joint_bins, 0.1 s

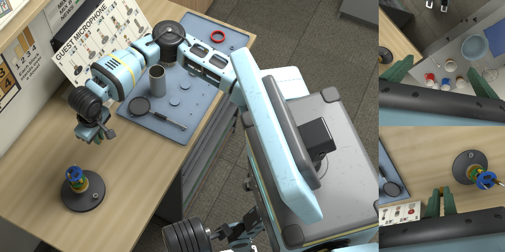R joints 106 54 -94 90 94 -91 80, 494 -346 224, -1 0 -100, 69 72 -1, 9. L joints 120 33 -68 107 -61 115 -96, 336 144 454, 0 0 -100, 0 100 0, 110. Torso joints 510. Base. Camera 388 359 1464, -12 -48 -87, -97 24 1

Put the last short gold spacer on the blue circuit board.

129 112 126 108 130 129 123 0 127 128 128 128 128 128 128 255 129 128 128 128
